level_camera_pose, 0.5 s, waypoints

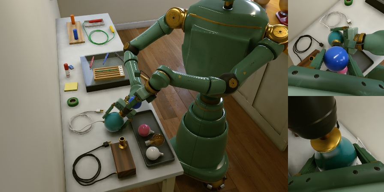R -152 898 871, -61 42 -67, -74 -61 29, 95. L -43 759 859, -58 81 10, 54 29 79, 58. Camera 1750, 0 64 77, 100 0 0
R462724468439542433426439529095 L489690465442581510554529579058

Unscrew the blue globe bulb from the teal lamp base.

R462724468439542433426440529070 L489690465442581510543521588072
